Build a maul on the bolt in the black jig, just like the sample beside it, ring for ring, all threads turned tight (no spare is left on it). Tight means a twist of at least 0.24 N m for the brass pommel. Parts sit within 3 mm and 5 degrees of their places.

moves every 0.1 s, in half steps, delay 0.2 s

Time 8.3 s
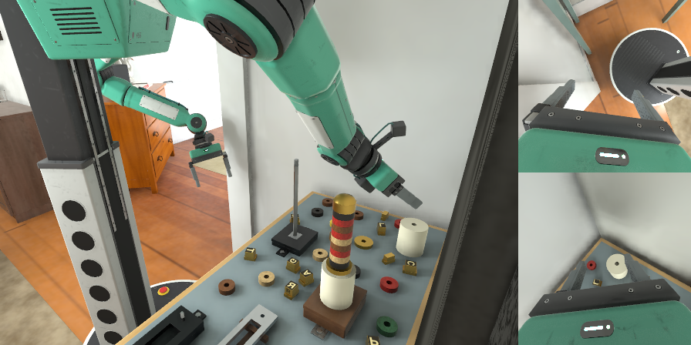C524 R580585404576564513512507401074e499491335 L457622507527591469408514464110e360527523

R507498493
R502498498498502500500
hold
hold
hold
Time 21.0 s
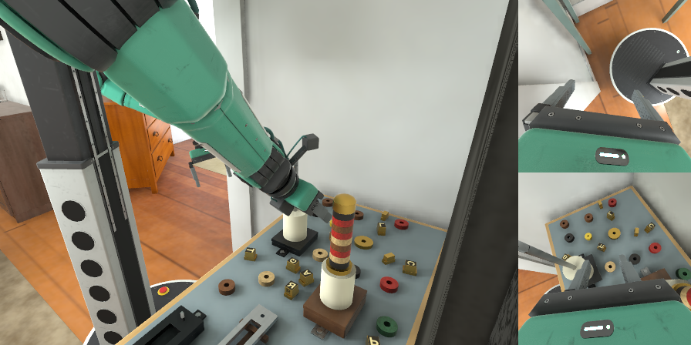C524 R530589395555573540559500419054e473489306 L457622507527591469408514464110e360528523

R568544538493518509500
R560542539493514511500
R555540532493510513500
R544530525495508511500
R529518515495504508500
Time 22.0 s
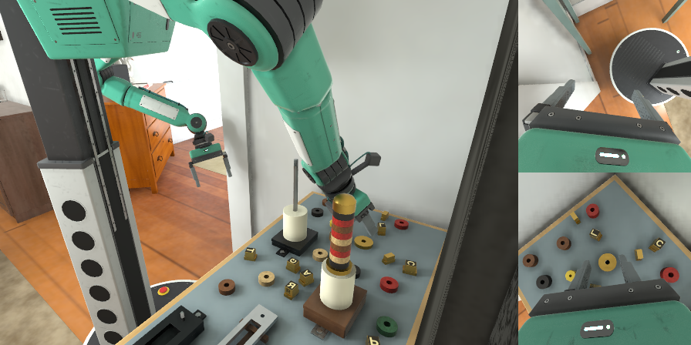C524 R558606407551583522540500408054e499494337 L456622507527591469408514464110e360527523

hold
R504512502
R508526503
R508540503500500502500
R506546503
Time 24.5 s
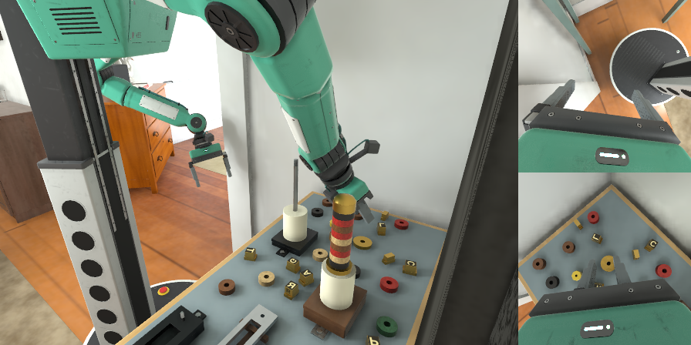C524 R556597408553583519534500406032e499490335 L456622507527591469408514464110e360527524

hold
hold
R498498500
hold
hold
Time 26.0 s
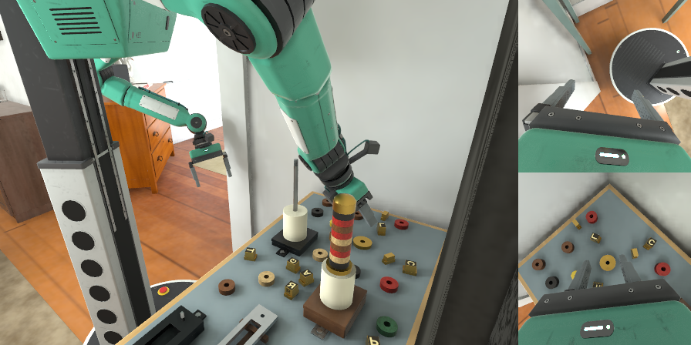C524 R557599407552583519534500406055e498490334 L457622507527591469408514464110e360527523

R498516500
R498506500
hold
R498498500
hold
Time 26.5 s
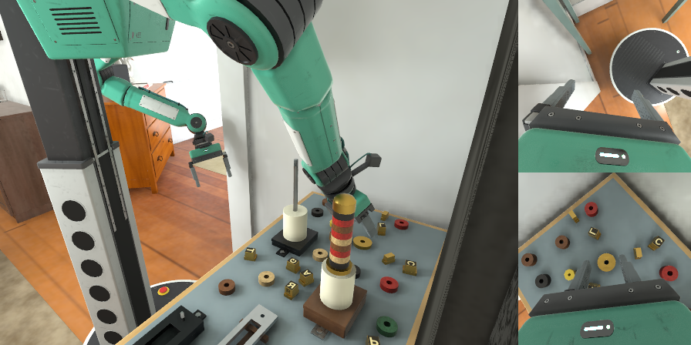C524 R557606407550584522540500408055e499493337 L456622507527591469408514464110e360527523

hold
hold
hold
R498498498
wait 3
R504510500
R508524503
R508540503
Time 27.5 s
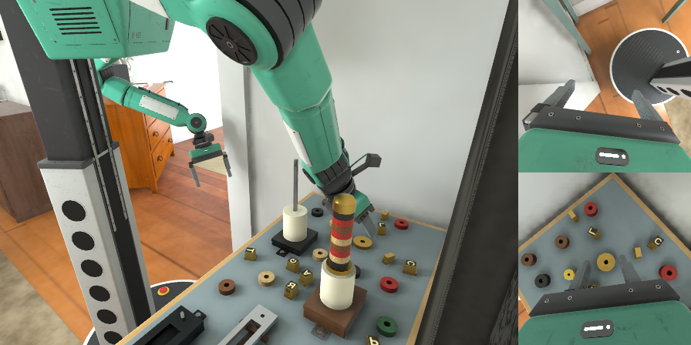C524 R557607406550584522540500408055e499493337 L456622507527591469408514464110e360527523

R508546503
R504538502500498498500
R500522502500498496500
R498508500500500496500
R498502498500502498460
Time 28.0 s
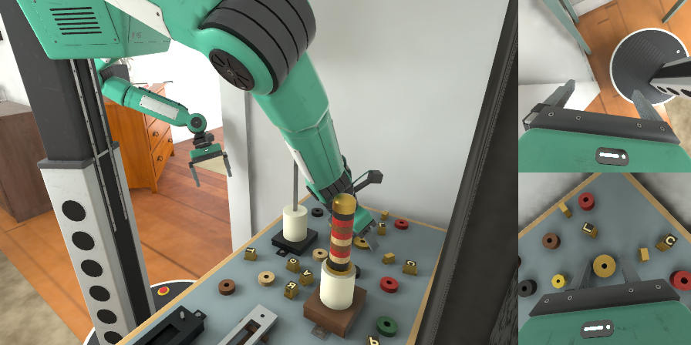C524 R560616407550584522540500408055e498500342 L457622507527591469408514464110e360527523

R498498500500500500460
R498498500500500504460
R498498500498500504490
R500498500498500500490
R498498500500500500490
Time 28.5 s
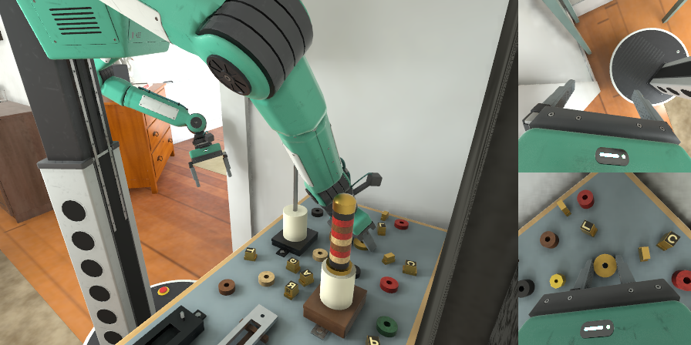C524 R559617407550584522540500408042e498502342 L456622507527591469408514464110e360527523

hold
R498498500
hold
hold
R498482502
R496462500
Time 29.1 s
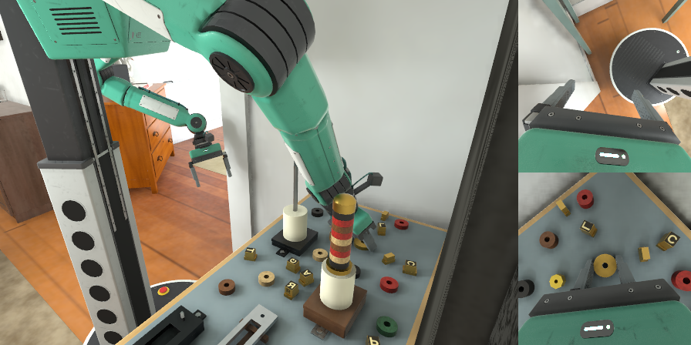C524 R559617407550584522540500408042e498501343 L456622507527591469408514464110e360527523

R494432499
R488408501500502498500
R480394502500506498500
R469392505502510500490
R463394506502512500490
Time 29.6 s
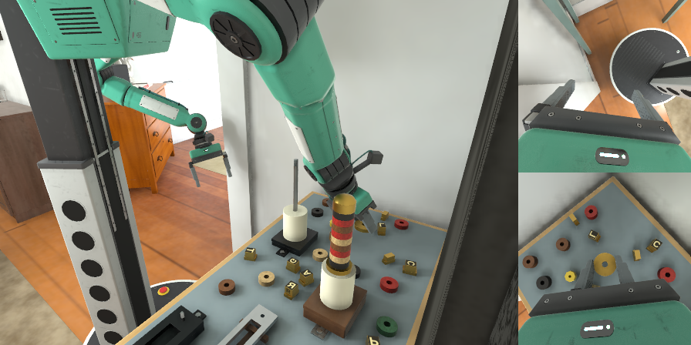C524 R558602407551584521539500408040e500492337 L457622507527591469408514464110e360527524

R459396506500514500490
R457396503500518500500
R455398505500522500500
R443406506500522500500
R429420504500520500500
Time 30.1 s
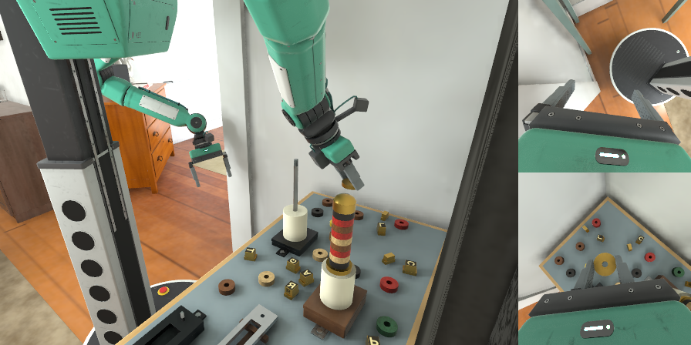C524 R548575407553584514526500404040e498476327 L456622507527591469408514464110e360527524

R423440506500512500500
R419458505
R423478510500500500500
R430494515500498500500
R446502514500498500500
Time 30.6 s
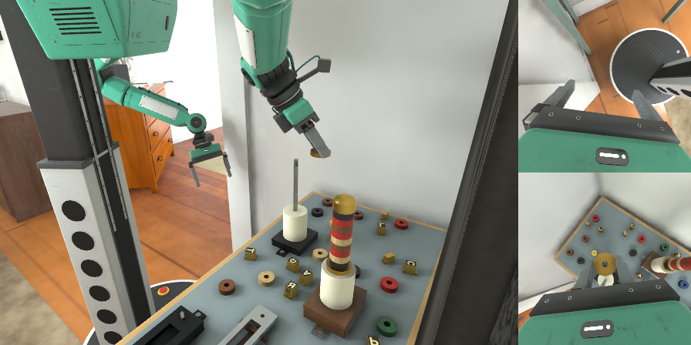C524 R531559408554584508515500401040e495470321 L456622507527591469408514464110e360527524

R464504512500498500500
R483506506
R492506503e504502504
Re506494505
R498500500
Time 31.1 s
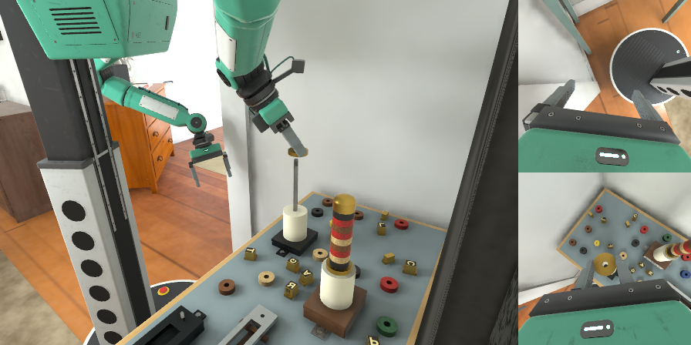C524 R519559411554584509517500401040e495474322 L456622507527591469408514464110e360527523

hold
hold
hold
R496502500
R494508497
R494510497
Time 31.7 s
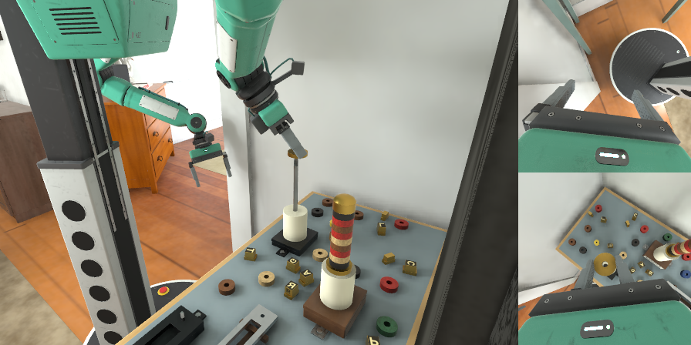C524 R519560411554584509517500401040e495473322 L456622507527591469408514464110e360527523

R496508500
R496508502
R496508502
hold
hold
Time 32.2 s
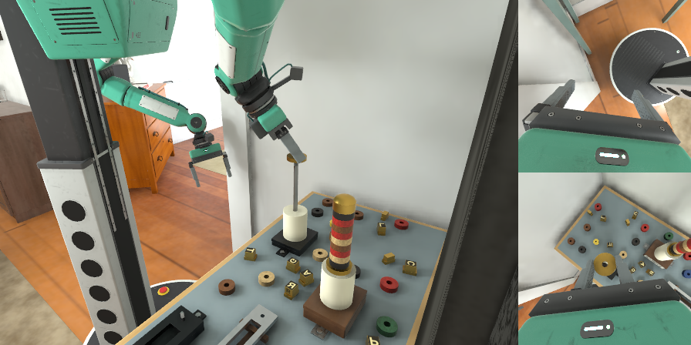C524 R518562411554584509517500401040e495475322 L456622507527591469408514464110e360527523

hold
R498498500
R498492500
R498494502
R496500502
R496506502
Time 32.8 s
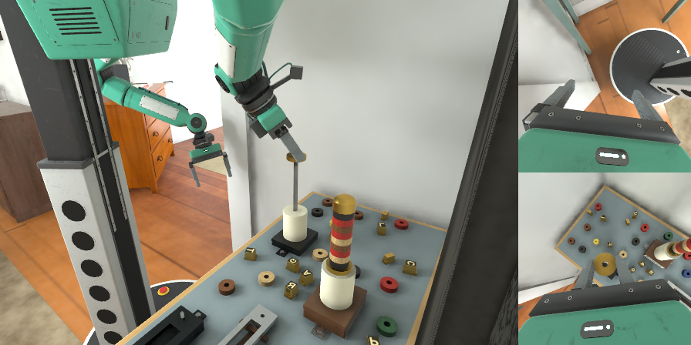C524 R518562411554584509517500401040e495475322 L457622507527591469408514464110e360528523

R496508502
hold
hold
hold
R496504500501500490500
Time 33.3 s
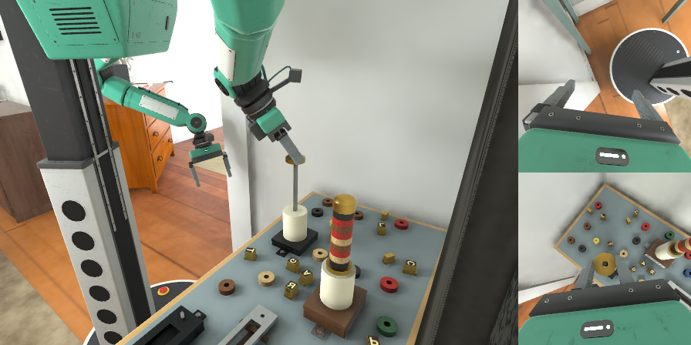C524 R518563411554584509517500401040e495476323 L456622507527591469408514464110e360527523

R492510499502500480500
R490516499502500484500
R496522500
R502540500499500510500
R506560503498500520500
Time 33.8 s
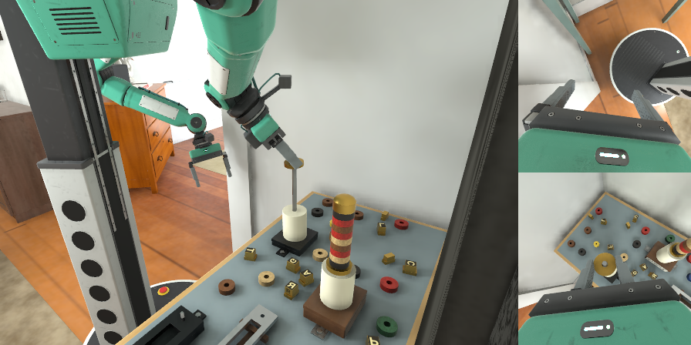C524 R517566411561578510517500401040e493481322 L456622507527591469408514464110e360527523

R504576502498500516500
R500584500
R496586500
R494582497e483560512
R496556500e477552504
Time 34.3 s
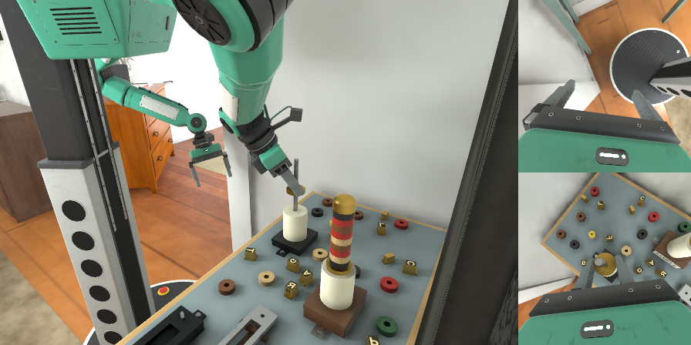C524 R518585411553584509517500401040e494488326 L457622507527591469408514464110e360528523

R496528500e480532496
R498506500e490512497
hold
hold
R496502500500500502515
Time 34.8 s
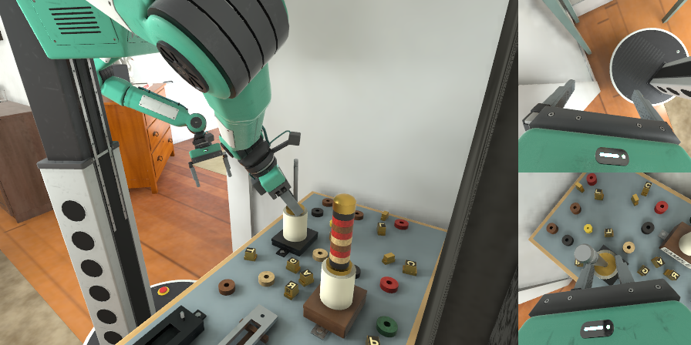C524 R518595411554584509517500401040e490499327 L456622507527591469408514464110e360527523

hold
R498500500
hold
R498498500
R487494495
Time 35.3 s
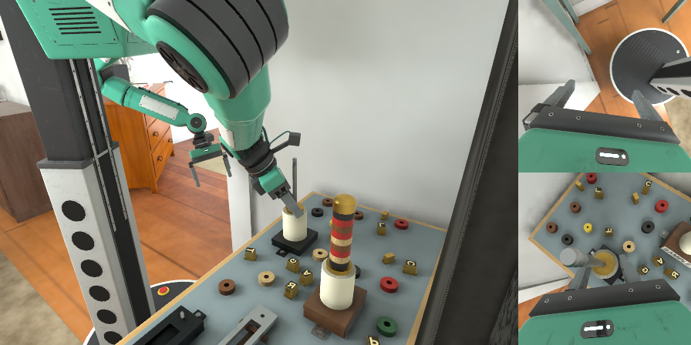C524 R518595411553584509517500401055e490499327 L456622507527591469408514464110e360527523

R475488489500500498490
R466484480500502498500
R465486468500504498500
R482494448500508498500
R504502430500510498500
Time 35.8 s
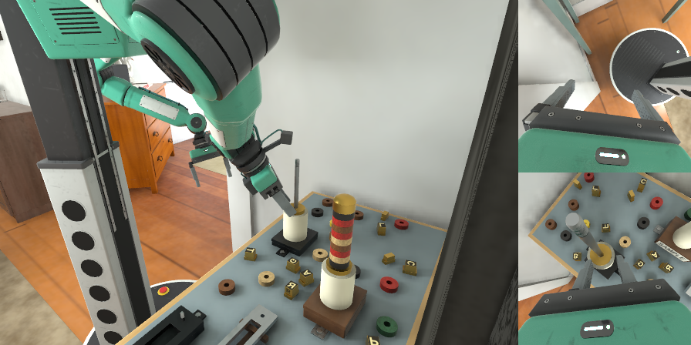C524 R513593408554584509516500401045e488498324 L456622507527591469408514464110e360527523

R532506425
R556506428
R577510442500502500500
R587516457500504500500
R587526473500512500500e527498525
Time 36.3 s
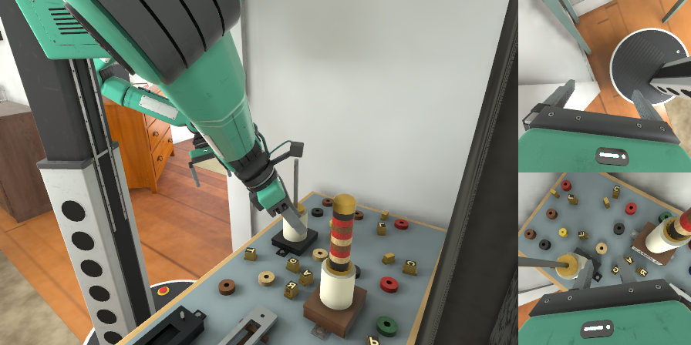C524 R520594390555583506511500401045e480493314 L456622507527591469408514464110e360527523

R583532481498520498500e532514538
R570536483498524496500
R554536482500522496500
R536526484500516498500
R519516490500510498500
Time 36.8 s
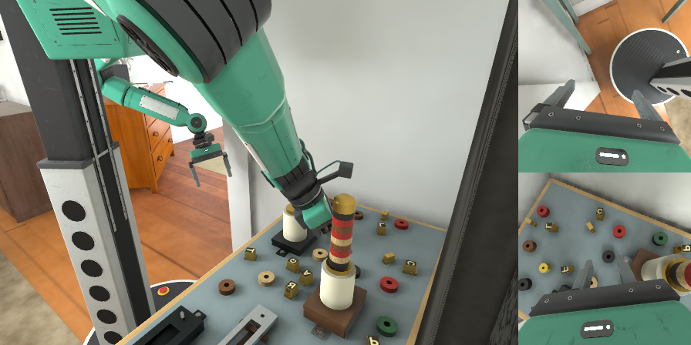C524 R542603383557582498496500400045e486494319 L457622507527591469408514464110e360528523

R509506495500506500500
R502502498
hold
hold
hold
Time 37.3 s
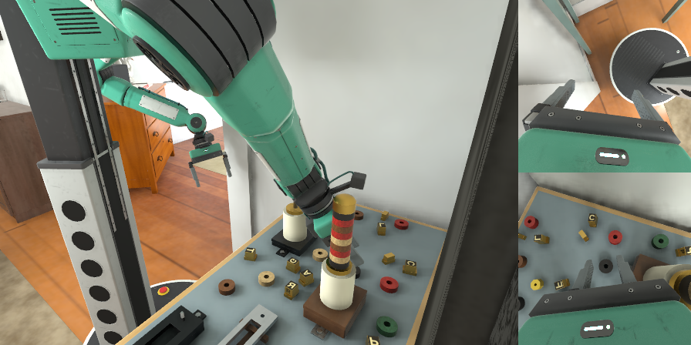C524 R546606381557582494489500401045e487497322 L456622507527591469408514464110e360527523

R500510500
R502524500
R502540502
R502546502500500498500
R500538500498500496500
R500522500498500496500
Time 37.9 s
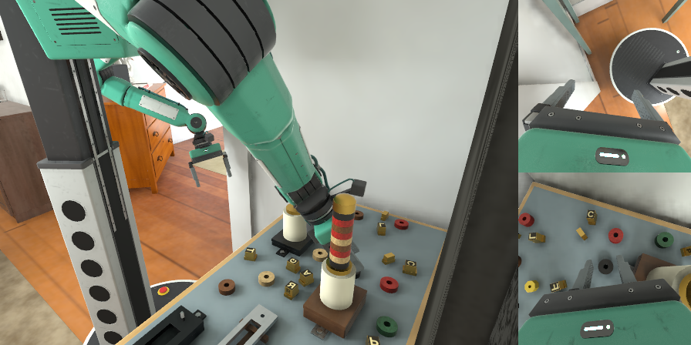C524 R547611381557582494489500401045e487500325 L456622507527591469408514464110e360527523

hold
R498502500500500498460
R498500502500500500460
R498500500502500504467
hold
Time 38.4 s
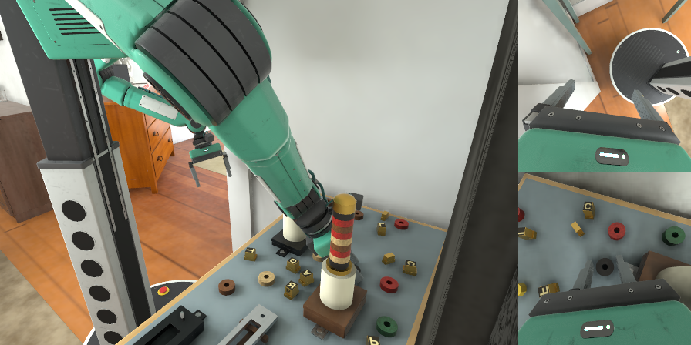C524 R547617381559581493489500401033e486505327 L456622507527591469408514464110e360527523

R498500500500500502500
hold
hold
hold
hold
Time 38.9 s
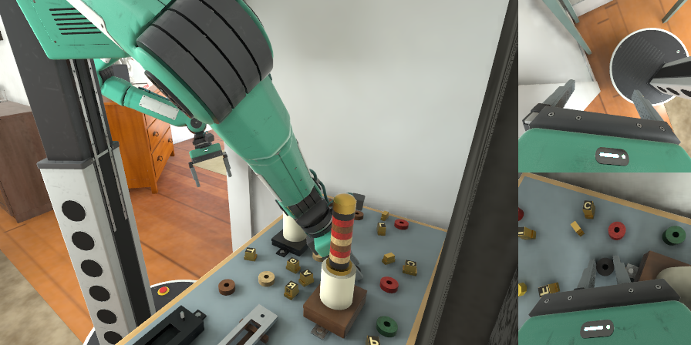C524 R547617381557582494489500401033e486505327 L456622507527591469408514464110e360528523

R500484502
R503466506
R507434511e514458485
R502410514e514444479
R492398517500502498500e509440473
R478398520
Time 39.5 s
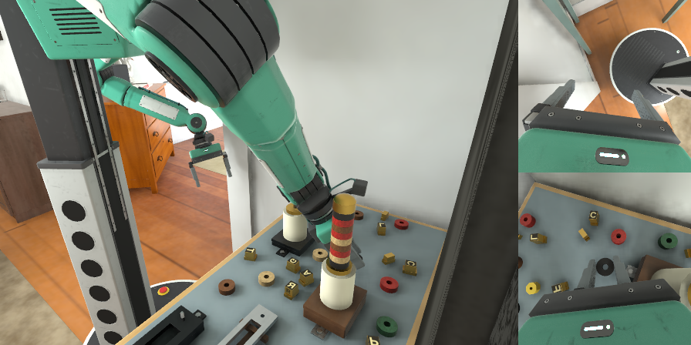C524 R548608383557582494489500401033e488500325 L457622507527591469408514464110e360527523

R467400523500504502500
R461400526500504504500
R452408533501500506500
R446414538501494508500
R443416542500486504500
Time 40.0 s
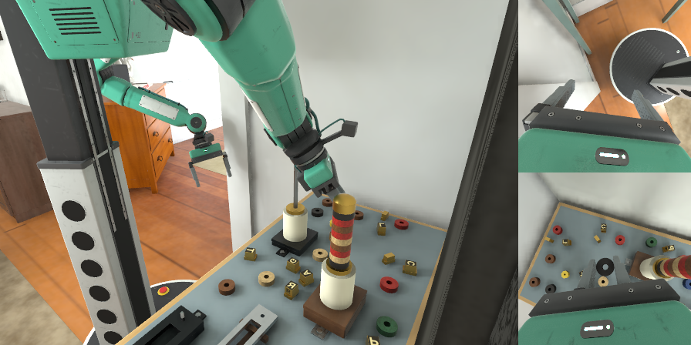C524 R541581388556583493487500401033e488486318 L456622507527591469408514464110e360527523

R443418544500480500500
R447430545500478498500e505464494
R453444545500478496500
R458466554500478496500
R459486560500478496500
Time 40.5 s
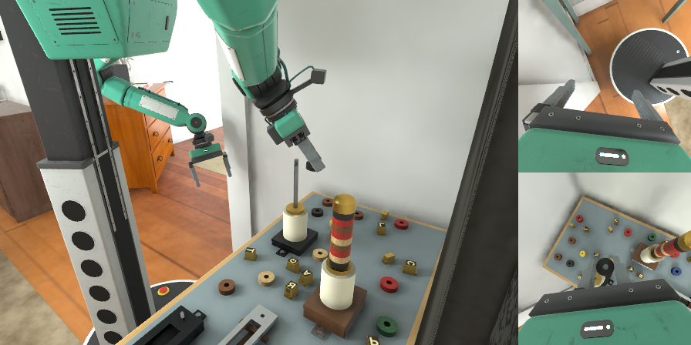C524 R526561399555584501502500400033e488475315 L456622507527591469408514464110e360527523

R470500551500484496500
R480504534500490498500
R490504515
R495506506500498500500
R498504500
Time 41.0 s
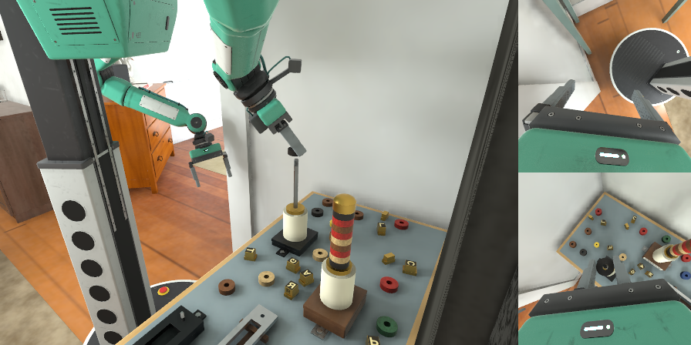C524 R519559411556582509516500401033e493476320 L457622507527591469408514464110e360528523

R498502500
hold
hold
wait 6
R502502498
R506506499
